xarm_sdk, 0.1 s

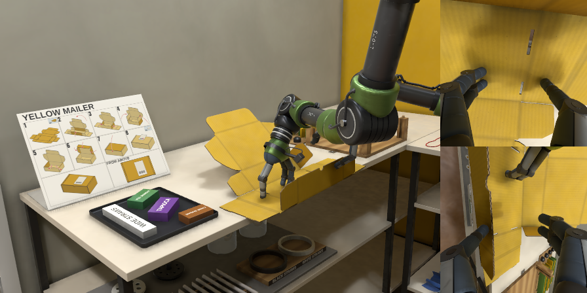R 433 -72 901, 65 22 -73, 72 13 68, 83, tips 0 -51 146, 12 49 147, -12 49 147. L 496 99 819, 9 -1 -100, -4 100 -1, 90, tips 0 55 146, 12 -53 146, -12 -52 147. Base. Camera -307 1022 1306, 72 -64 -28, -67 -74 -5
right.set_servo_cartesian([433.3, -72.0, 901.4, 137.2, -4.2, 104.3])
right.set_gripper_position(559)
right.move_thumb(0.0, -51.2, 145.5)
right.move_index(11.5, 48.8, 146.7)
right.move_middle(-11.5, 48.8, 146.7)
left.set_servo_cartesian([495.5, 98.9, 819.4, -179.4, 5.1, -177.4])
left.set_gripper_position(607)
left.move_thumb(0.0, 54.6, 145.8)
left.move_index(11.5, -52.5, 146.1)
left.move_middle(-11.5, -52.4, 146.7)
base.move(0.0, 0.0, 0.0)

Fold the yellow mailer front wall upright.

right.set_servo_cartesian([459.2, -69.7, 898.3, 137.9, -4.2, 104.4])
right.set_gripper_position(453)
right.move_thumb(0.0, -43.2, 145.5)
right.move_index(11.5, 49.4, 146.9)
right.move_middle(-11.5, 49.4, 146.9)
left.set_servo_cartesian([493.9, 100.0, 804.3, -178.9, 5.2, -177.8])
left.set_gripper_position(603)
left.move_thumb(0.0, 52.9, 146.9)
left.move_index(11.5, -53.4, 146.7)
left.move_middle(-11.5, -52.8, 146.7)
base.move(0.1, -0.1, 0.0)
